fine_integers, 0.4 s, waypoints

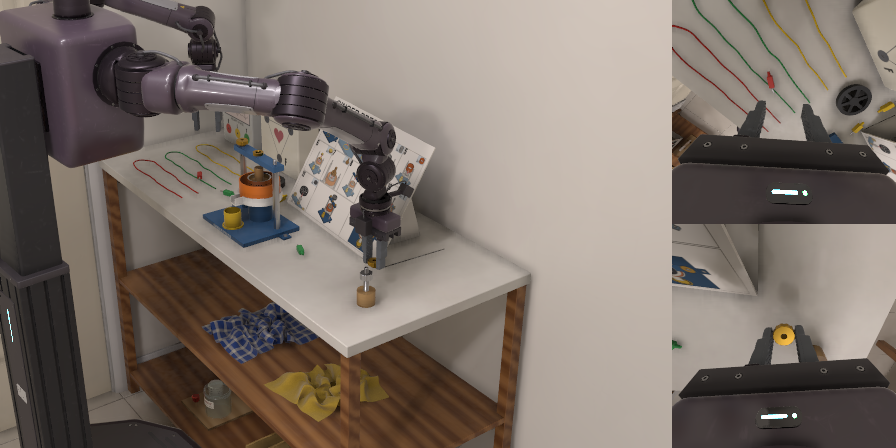R 493 -414 56, 0 1 -100, 5 -100 -1, 29. L 547 307 151, 0 0 -100, 64 -77 0, 48. Base. Camera -760 -1754 1040, 58 68 -44, 76 -65 0
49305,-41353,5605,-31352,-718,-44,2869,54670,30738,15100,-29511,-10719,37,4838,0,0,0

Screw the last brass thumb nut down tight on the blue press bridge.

48960,-33866,11927,-29625,-10295,-68,33,54662,30789,15137,-29519,-10722,32,4838,-4,2,2
